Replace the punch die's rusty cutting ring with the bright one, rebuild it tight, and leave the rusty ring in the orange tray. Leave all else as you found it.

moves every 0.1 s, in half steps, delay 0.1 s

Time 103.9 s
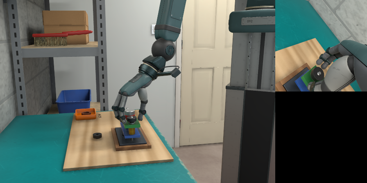C512 R493563450496600498412495453044t515518624i524576625m506576625e545428481

R490458505500502500500
R469462515500506500500
R447476527501510499500
R419488539501514496500
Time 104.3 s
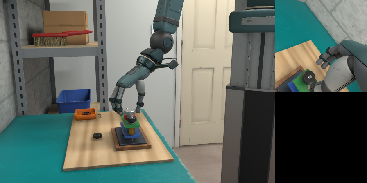C512 R489555453496600498410495456044t515518624i524576625m506576625e545423485

R404502547501516496500
R412526544501512499500
R433550536501510499500
R454576525500506500500
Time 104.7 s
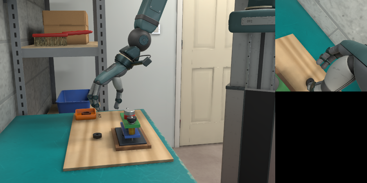C512 R472557461498600499407498465044t515518624i524576625m506576625e540429490

R471592516500504503500
R485578510
R492550506
R497522503
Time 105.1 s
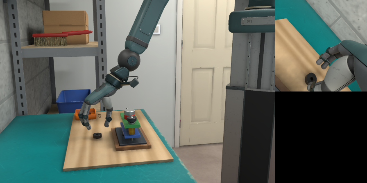C512 R465574464498600500405498468044t515518624i524577625m506577625e536447492

R501506501500500500500
hold
hold
R499518504500502500500t500506500i500495500m500495500
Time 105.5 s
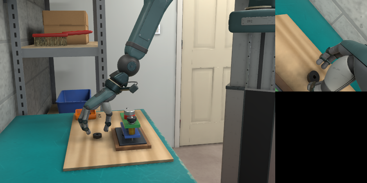C512 R464577465498600500405498468044t515518624i524577625m506577625e536450493

R499532507
R499524504t500506500i500495500m500495500
Rt500505500i500495500m500495500
R500500500t500504500i500495500m500495500
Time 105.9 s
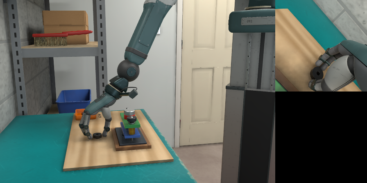C512 R464582466498600500405498469032t515524624i524571625m506571625e536454493

Rt500504500i500495500m500495500
Rt500504500i500495500m500495500
Rt500499500i500497500m500498500
Rt500505498i500498499m500499499
Rt501511497i499497498m500497498
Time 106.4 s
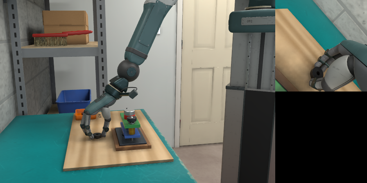C512 R464582466498600500405498469026t515525625i524566626m506566626e536455493

Rt501515496i499495498m500495498
R500496500t501513497
R500478500
R500454500t501511497i499494499
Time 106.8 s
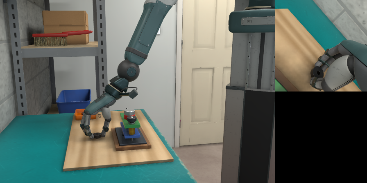C512 R464581466498600500405498469023t516528624i524566625m506566625e536453493

R503428500
R506410503
R517410508
R534424513
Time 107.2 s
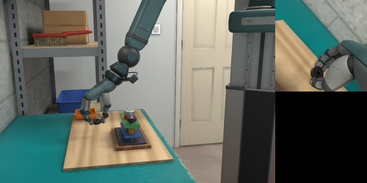C512 R465564466498600499405498469023t516528624i524566625m506566625e537435494

R557450524501502496500
R576472530
R582488533501502496500
R577500532503502494500
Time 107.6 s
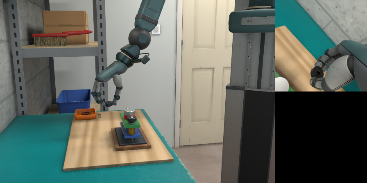C512 R476555471499600500405499470023t516528624i524566625m506566625e541423495

R553512522
R527518512
R511514505
R504504501
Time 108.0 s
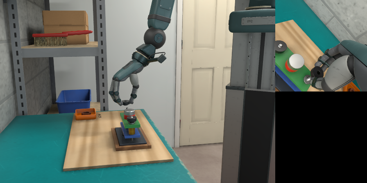C512 R489557476501600500405502470023t516528624i524566625m506566625e542420496

hold
hold
R500504500
R501510501
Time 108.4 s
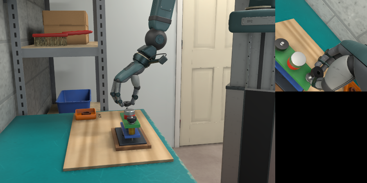C512 R489557476502600501405502470023t516528624i524566625m506566625e541420496

R500508500
R499504499
R501504499
hold
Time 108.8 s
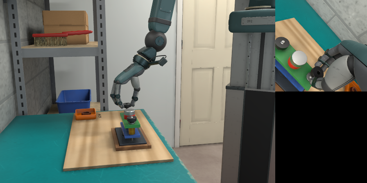C512 R489558476502600501405502470023t516528624i524566625m506566625e541422496

R501502501
R501502501
R500502503
R499502501
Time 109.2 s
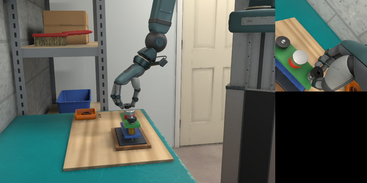C512 R489559476502600501405502470023t516528624i524566625m506566625e541422496

R499506499
R500510497
R500510500
R500508500
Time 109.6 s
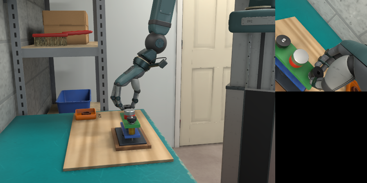C512 R489561476502600501405502470023t516528624i524566625m506566625e540424496

R500506500
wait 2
Rt500506499i500497499m500497499
Rt500501500i500500501m500499500
Rt500498500i500502500m500502500
Rt500497500i500504500m500504500
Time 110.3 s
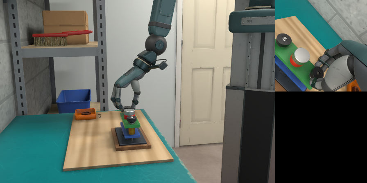C512 R489561476501600501405502470025t515526624i524566626m506566625e540424496

hold
hold
Rt500499500i500501500m500501500
Rt500499500i500501500m500501500
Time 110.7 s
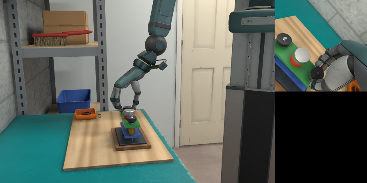C512 R489562476502600501405502470031t515524624i524570625m506570625e540424496

R500500500499500504500
R500500500496500510500
R492502509496502510500
R471500525497506506500
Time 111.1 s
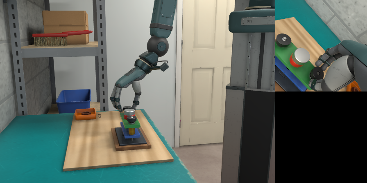C512 R488562477496600499404496471032t515523624i524571625m506570625e540425496

R475500506500502503500
R501500455500490500500
R529500443500488500500
R549498474t506508500
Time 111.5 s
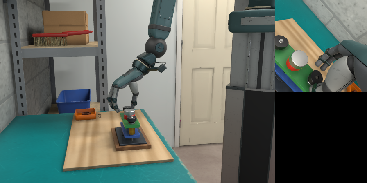C512 R488562472496600499405495468037t513519625i524571625m506570625e540426494

R540500524500502500500t504506500
R505500565500512500500t501501500
R474502563500514500500m499495499
R454502528t499499500m499493499
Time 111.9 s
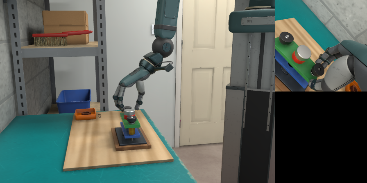C512 R490562480495600499404495473035t516523624i525575626m507572625e539425498

R463502478500498500500i499495499m500498500
R494500437500488500500
R528500438500486500500m500501500
R547498476t508507500
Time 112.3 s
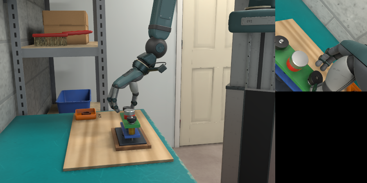C512 R488562472495600499406495467037t512518625i524570625m506570625e540426493

R539500526500504500500t505506499i500501500
R508500565500514500500t501502500
R476502563500514497500m499495499
R454502528500508497500t499499500i499495500m499492498
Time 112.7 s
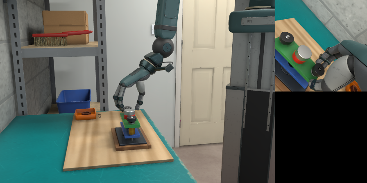C512 R491562479495600498404494472037t516524624i525578626m507574626e540424496

R461502480500498500500i499493500m500498500
R492500438500488500500i500498500
R526500440500486500500
R547498476t507507500i500501500
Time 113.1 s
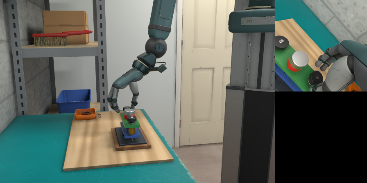C512 R488562472496600499405495468037t513518624i524570625m506571625e540426494

R540500524500502500500t504506500
R506500563500512500500t501502500
R474502563500514500500
R454504531t499499500m499492498
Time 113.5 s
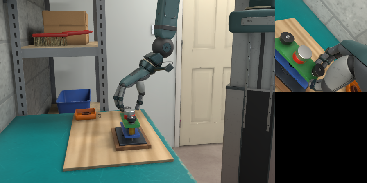C512 R491562479495600499404495472037t516524624i525577626m507574626e540424496

R461502480500498500500i499494499m500498499
R494500437500488500500i500498500
R528498438500486500500m500501500
R547498476t508508500i500501500
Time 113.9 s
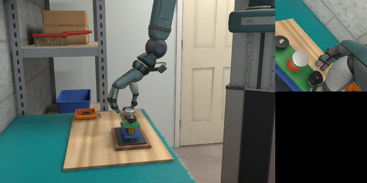C512 R487562473495600499405495468039t510516625i524570625m506570625e539426495

R539502526500504500500
R508500565500514500500t501502500
R476502563499514499500
R454502528501508499500t499499500m499492498
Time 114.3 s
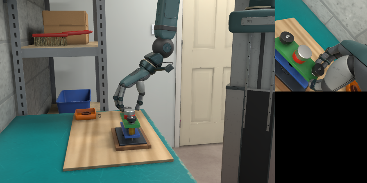C512 R490562480495600498404495473036t516523624i525576626m506573625e539425498

R460500481501498499500i498493499m500498500
R492500435500488500500i499498500
R528500438500486500500t501501500
R549498477t508508500
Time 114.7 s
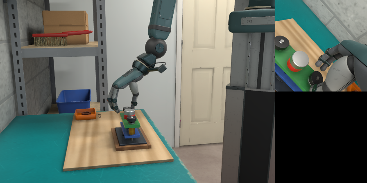C512 R488562472496600499406495468037t512518625i523570625m506571625e540426493

R539500526499504501500
R505500565499512501500t501502500
R475502564501514499500
R454504528t499500500i499495499m499492498
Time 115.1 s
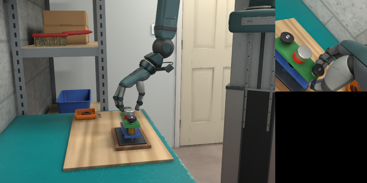C512 R490562480495600499404495473035t516523625i524575626m507572626e539425498

R461502480500498500500i499494499m500498499
R494500437500488500500i500499500
R528500438500486500500m500501500
R547498476t508507499
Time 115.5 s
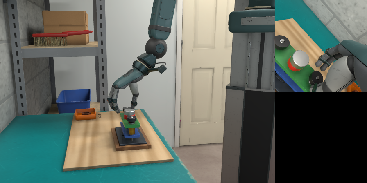C512 R487562473496600499405496468039t510516625i523570625m507570625e539427495

R539500526500504500500t504505499
R506500566500514500500t501501500
R476502563500514500500m499495499
R454502528m499492498
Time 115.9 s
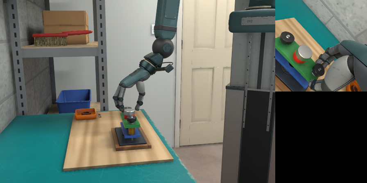C512 R490562480495600498404494473036t516523624i525576626m507572625e539425498

R461500480501498499500i499494499m500498500
R494500437500488500500
R526500440500486500500i500500499
R546500477t507508500i500501500
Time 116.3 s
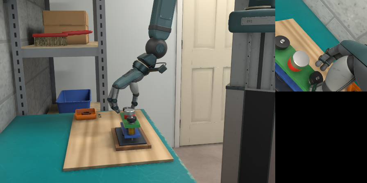C512 R487562473495600499405495468039t511516625i524570625m506571625e539427495

R534502513500502500500
R494498527499506501500t501501500
R474500525500506500500
R483500515t499500500m499497499
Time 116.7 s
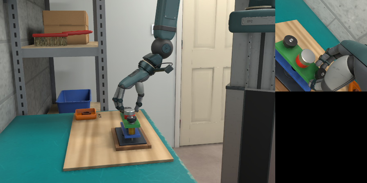C512 R490562475495600499405495470033t516523625i524571625m507571626e540426495

R496500504500502500500
hold
hold
R483500515500504500500
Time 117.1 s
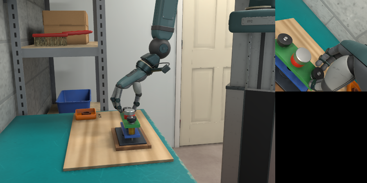C512 R489562476495600498405495470033t515523625i524571625m506570625e539426496

R470500521500506500500
R485498486500498500500
R513498449500488500500
R534500461t504505499
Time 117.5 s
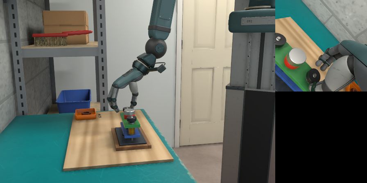C512 R487562476496600499405495470039t510517625i524571625m506570625e539427496

R542500499t505508499
R522500540500506500500t502503499
R490500560500512500500t500501500m500499500
R469502539499510499500t500499500m500494498
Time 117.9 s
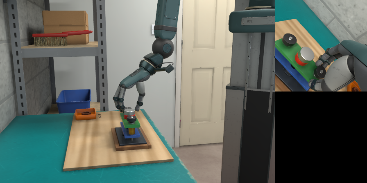C512 R491562477495600499405494471036t516524624i524574626m507575626e540425495

R459502503i499494499m500497499
R478500462500494500500i500497500m500499500
R510500440500486500500i500499500
R534500461t504504500
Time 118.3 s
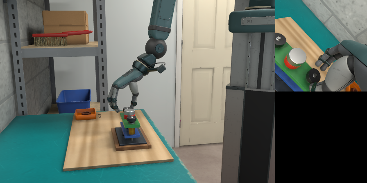C512 R487562475496600498405495470038t511517624i524570625m506570625e539427496

R542500499t505507500
R522500540500506500500t501503500
R492500561500512500500t500501500
R467502541500510500500
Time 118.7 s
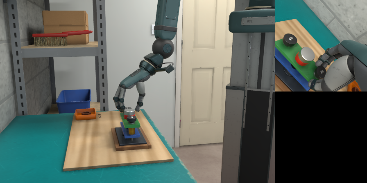C512 R491562477495600498405494471036t516523624i525574626m507576627e540425495

R459502505
R478500462500494500500
R510500440501486499500
R534498461
